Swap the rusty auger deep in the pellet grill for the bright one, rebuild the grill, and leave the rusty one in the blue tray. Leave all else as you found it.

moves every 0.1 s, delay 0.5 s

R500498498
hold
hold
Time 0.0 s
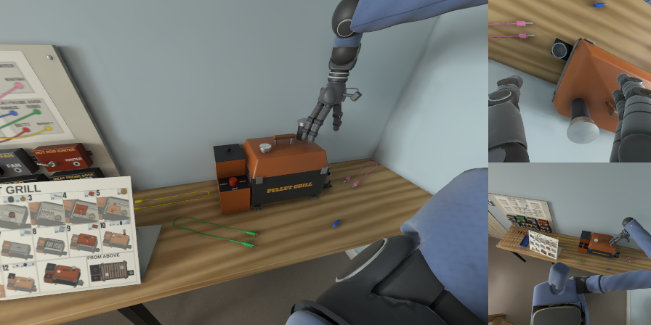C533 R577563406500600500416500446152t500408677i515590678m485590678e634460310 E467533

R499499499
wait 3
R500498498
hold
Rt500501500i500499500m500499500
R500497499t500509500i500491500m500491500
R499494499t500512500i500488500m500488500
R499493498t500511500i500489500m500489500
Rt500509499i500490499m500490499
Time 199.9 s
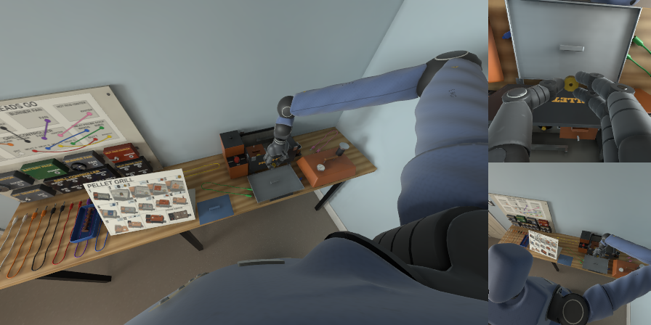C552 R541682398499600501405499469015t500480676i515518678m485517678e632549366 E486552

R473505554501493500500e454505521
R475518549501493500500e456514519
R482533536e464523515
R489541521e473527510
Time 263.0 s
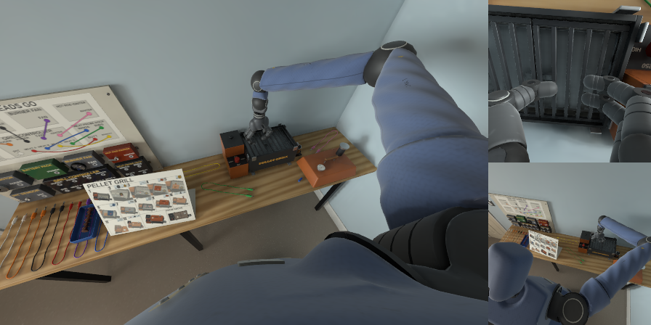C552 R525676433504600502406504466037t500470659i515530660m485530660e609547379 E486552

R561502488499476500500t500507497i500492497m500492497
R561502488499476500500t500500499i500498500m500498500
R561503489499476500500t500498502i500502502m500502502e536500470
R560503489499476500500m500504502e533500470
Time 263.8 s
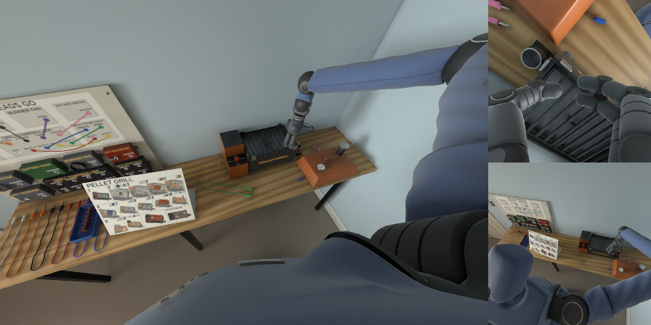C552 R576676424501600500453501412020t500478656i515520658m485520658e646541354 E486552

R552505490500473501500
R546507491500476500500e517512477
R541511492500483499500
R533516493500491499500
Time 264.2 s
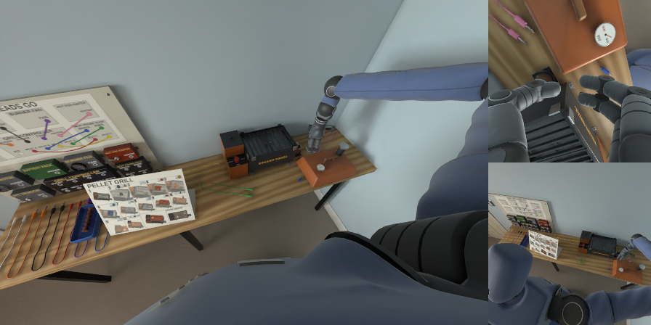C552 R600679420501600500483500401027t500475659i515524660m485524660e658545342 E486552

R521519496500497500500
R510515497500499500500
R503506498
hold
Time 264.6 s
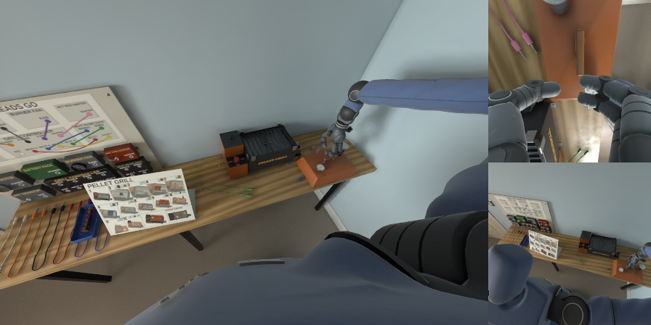C552 R625683415499600500524500403027t500475659i515524660m485524660e670550327 E486552

hold
hold
hold
R499509500
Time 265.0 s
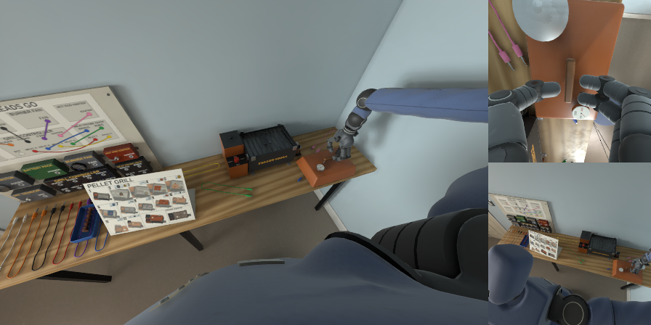C552 R634691414499600499530499405027t500475659i515524660m485524660e670552326 E486552

R499520501501501499500
R499520500
R500514499
R499506498
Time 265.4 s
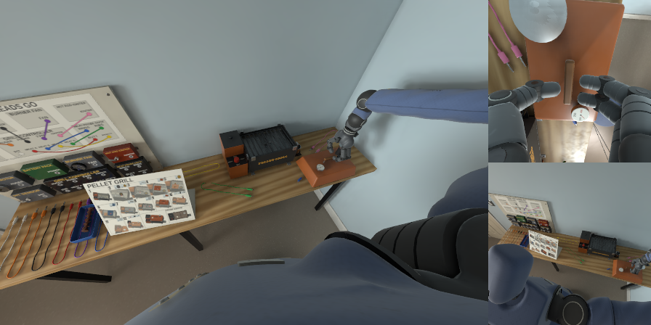C552 R634691413499600499530500404027t500475659i515524660m485524660e671552325 E486552

R499500498
hold
Rt500506500i500496500m500496500
Ri500495500m500495500
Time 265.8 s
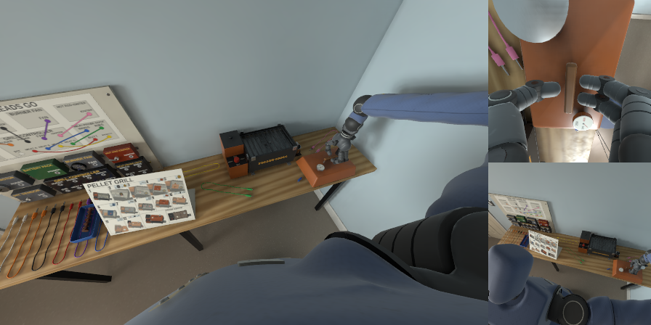C552 R634698414500600500529500404027t500475659i515524660m485524660e669554328 E486552

Rt500506500i500495500
Ri500495500m500495500
Rt500502500i500495500m500495500
Rt500502500i500495500m500495500
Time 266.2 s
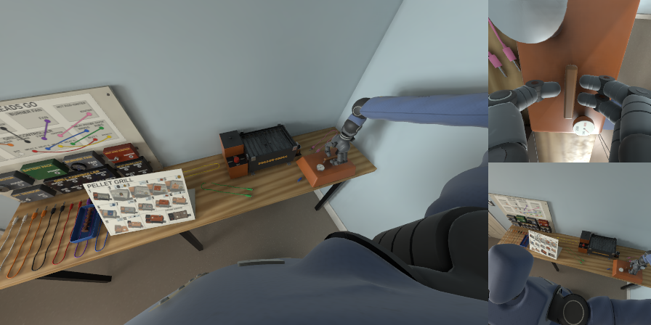C552 R634699414500600500529500404027t500475659i515524660m485524660e669555328 E486552

Rt500503500i500500499m500501500
Rt500506496i500494497m500494497
Rt500513491i500488493m500488493
Rt500518487i500482490m500482490
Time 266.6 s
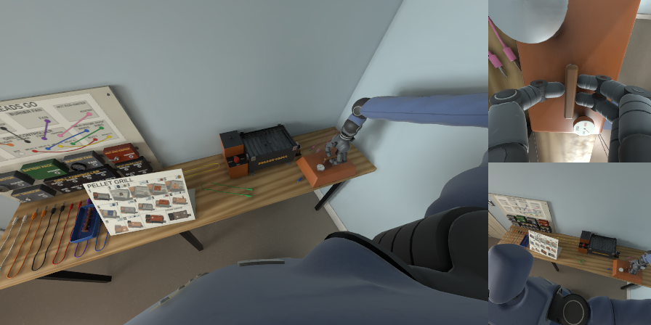C552 R634699414500600500529500404016t500481659i515519660m485519660e669555328 E486552

hold
Rt500518488i500482491m500483491
hold
Ri500483491
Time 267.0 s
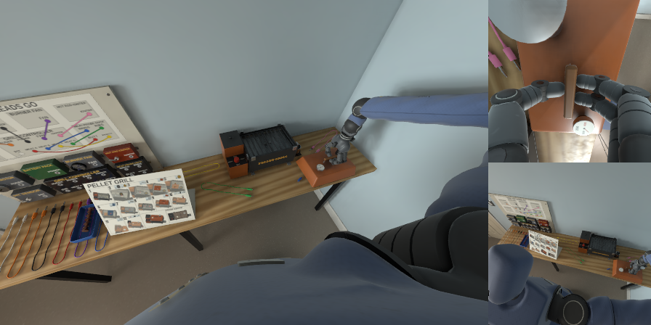C552 R634699414500600500529500404012t500483659i515517660m485517660e669555329 E486552

hold
R499496499
R499491499
R499484499
R499472499
R499461498
R499445498e507486488
R499437499
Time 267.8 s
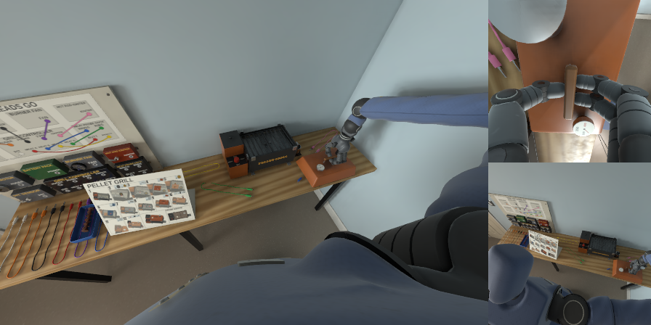C552 R634700414500600500529500404009t500484658i515516660m485516659e668555328 E486552

R499436499
R499439499
R498439500
R494442501
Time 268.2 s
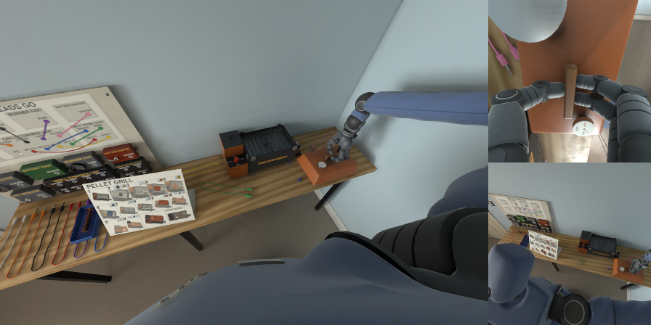C552 R634689413500600500529500404010t500484658i515516660m485516660e672551322 E486552

R480450504e492487512
R464461508e485484524
R452473512500500499500e481485530
R447484513500500499500e477485534
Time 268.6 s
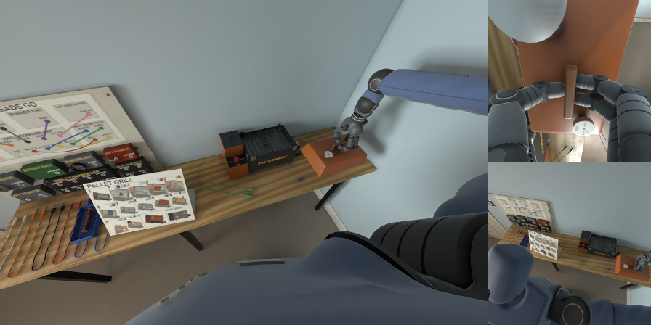C552 R634664413500600501529501404010t500484658i515516660m485516660e675547317 E486552

R446491512500499499500e473480536
R447490511e472481535
R447489511e471485534
R448489511501500500500e470489533
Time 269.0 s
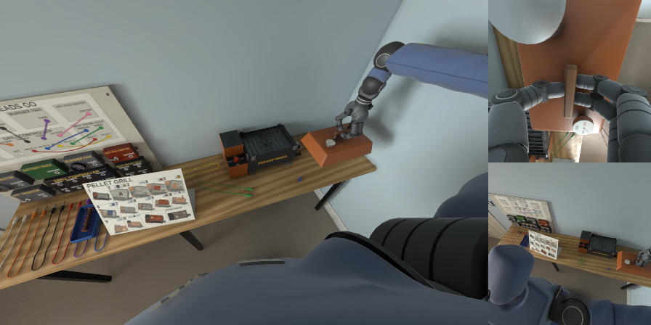C552 R623646417500600500529500404010t500484658i515515660m485516660e670541324 E486552

R448489511e468490533
R447488512501500500500e463480533
R447488512e461479532
R447488512501500499500e462487530
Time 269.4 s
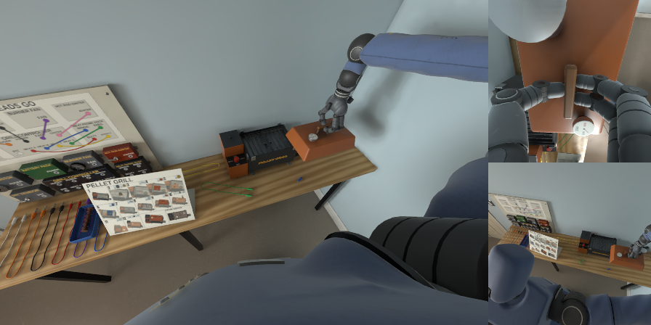C552 R600644422502600500529500404010t500483658i515515660m485516660e659533339 E486552

R448489511e461493530
R448489511e461495528
R448489512e459495527
R449493511501500500500e459497525
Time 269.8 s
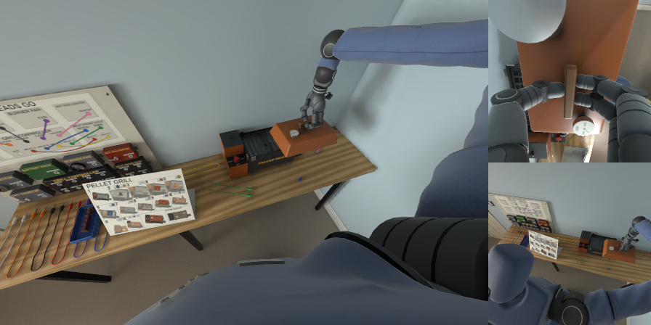C552 R580642428502600501529500404010t500483658i515515660m485516660e647527350 E486552

R456504510e464504522
R465517507e469513520
R482524503e480516514
R495522500e492514507
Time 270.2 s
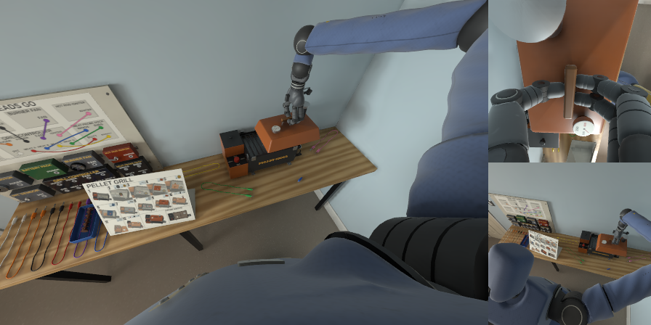C552 R558640434504600501529500404010t500483658i515515660m485516660e631522362 E486552

R501510498e498510503
Re500505501
hold
hold
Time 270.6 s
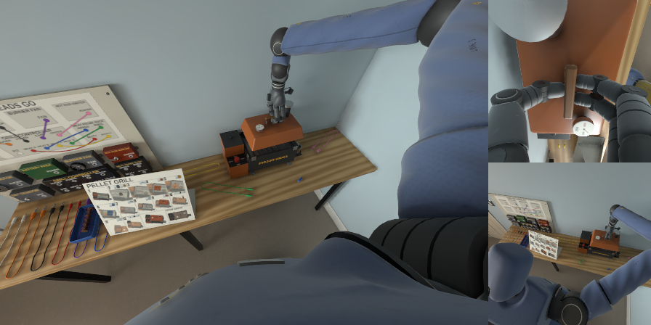C552 R537646439504600501529500404010t500483658i515515660m485516660e613525374 E486552

hold
hold
R501501498501500498500
R501507497501499496500
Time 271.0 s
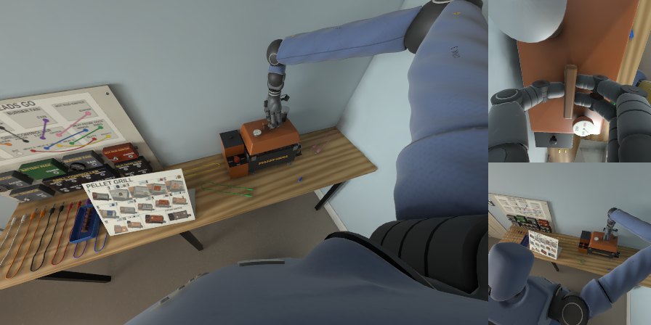C552 R537652439504600501529500404010t500483658i515515661m485516660e613527374 E486552

R500508497
R498504498501500499500
R497500497
R495496497
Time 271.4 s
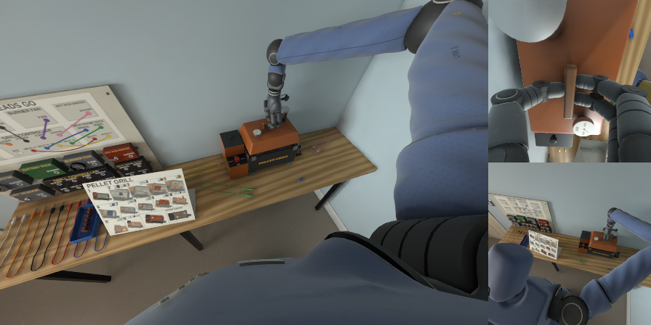C552 R537652439504600502529501404010t500483658i515515661m485516660e613527374 E486552

R497496498500500502500
R500498499499500503500
R503500500499500503500e504505499
R502499500e501503500
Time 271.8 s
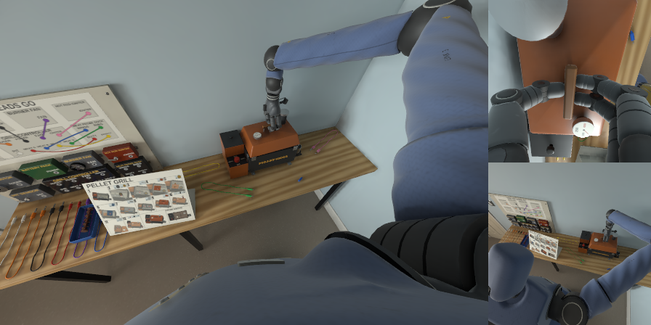C552 R538657439507600502530500405010t500483658i515515661m485515660e611529375 E486552

R500497499e499503501
Re499503501
hold
hold
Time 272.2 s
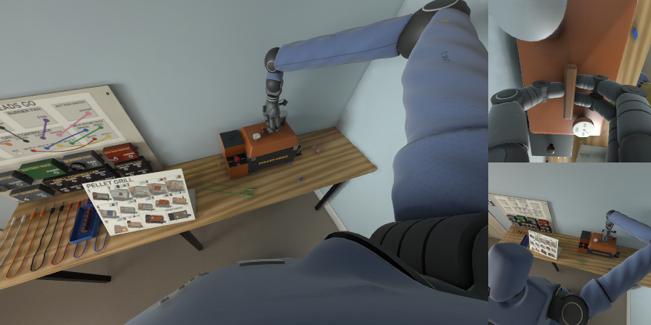C552 R537658439505600502530500405010t500483658i515515661m485515660e612530375 E486552

R499494499
hold
hold
R499494498
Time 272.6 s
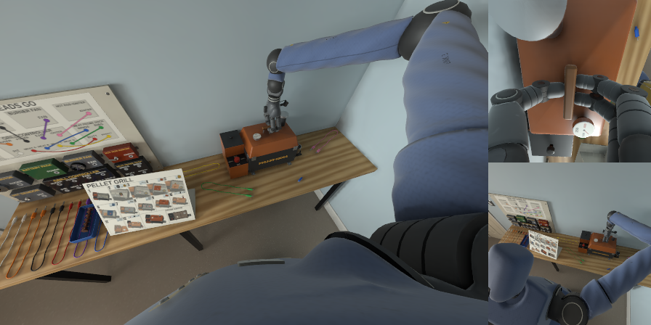C552 R538659439503600501530500405010t500483658i515515661m485515660e613531375 E486552

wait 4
R499498498t500514491i500488493m500488494
Rt500504498i500496499m500496499
Rt500499500i500501500m500501500
Rt500498500i500502500m500502500
Rt500497499i500503499m500503499
Rt500496499i500505499m500504499
Rt500493500i500507499m500507500
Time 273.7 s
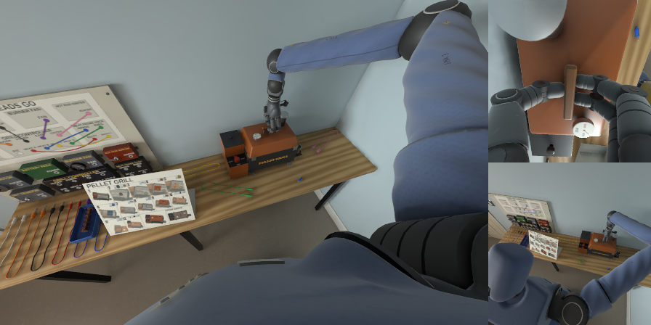C552 R538659439503600501530500405010t500483659i515516661m485515660e613531375 E486552

Rt500495500i500505500m500505500
Ri500503500
hold
R499494499t500497500i500504500m500504500
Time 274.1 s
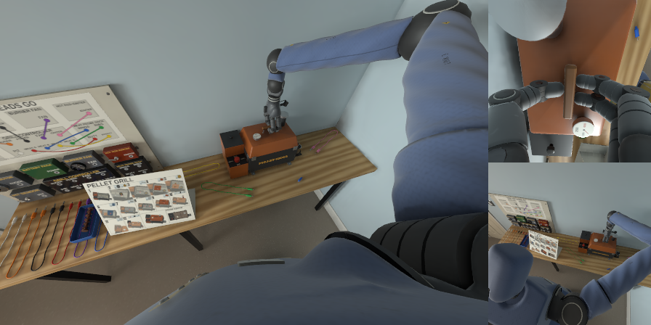C552 R538659439503600501530500405017t500479658i515519660m485519660e613531375 E486552

R500478498t500489501i500512501m500512502
R500461494t500487505i500514505m500514505
R502452480t500489505m500511505
R504453465e521478484
R506462452t500498502e526482481
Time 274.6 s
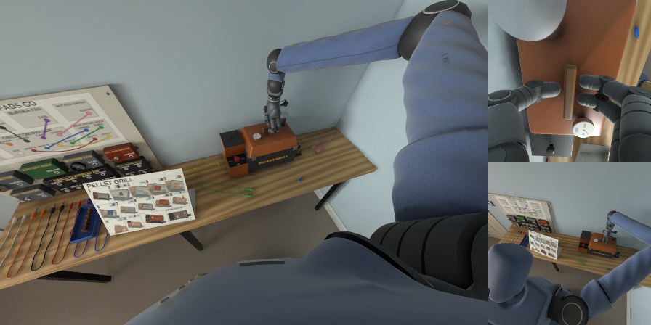C552 R538659439503600501530500405027t500474658i515524660m485523660e613531375 E486552

R506470443e529488479
R506475440e529493479
R507476441t500500499e526493480
R506477444e523493481
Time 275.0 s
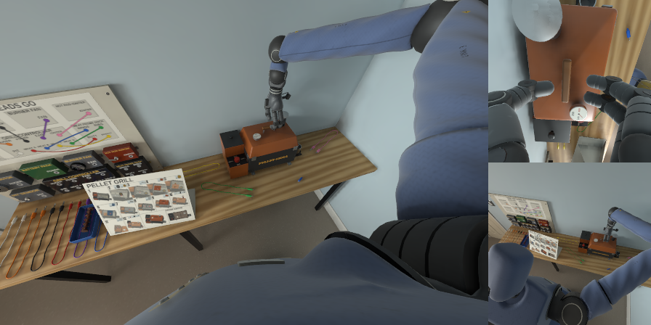C552 R538643434503600502530501405053t500462663i515537665m485537665e620522370 E486552

R505479450e521493482
R504484461e514489485
R502488472e507486489
R500494485t500500501e503490494
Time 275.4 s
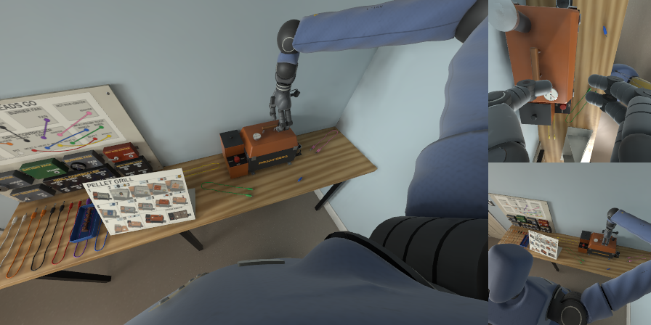C552 R541630411503600503530502405055t500461664i515538665m485538665e633517360 E486552

R499498494
hold
hold
hold
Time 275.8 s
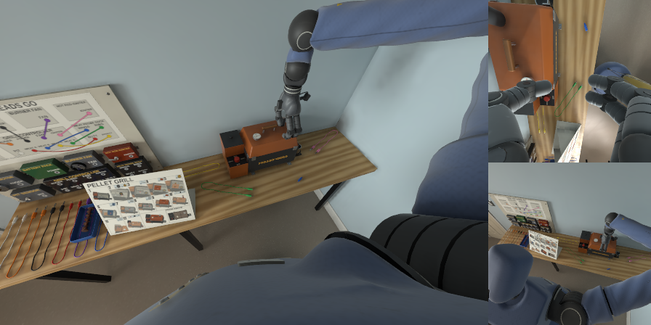C552 R543622392503600503530502405055t500461663i515538665m485538665e639511354 E486552

hold
hold
hold
hold
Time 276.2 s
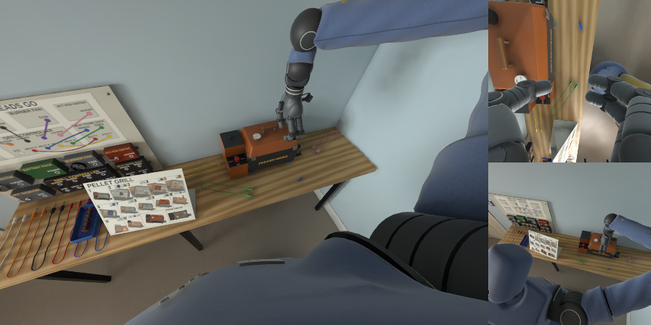C552 R543622390503600501530500405055t500461664i515538665m485538665e639510353 E486552

hold
hold
hold
hold
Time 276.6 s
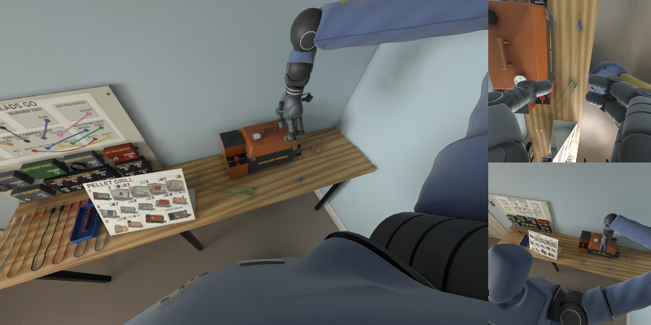C552 R543622389503600501530500405055t500461664i515538665m485538665e638510353 E486552

hold
hold
hold
hold
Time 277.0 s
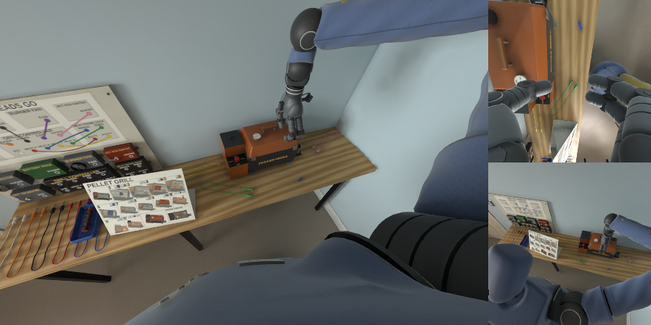C552 R543622390503600501530500405055t500461664i515538665m485538665e639510353 E486552

done
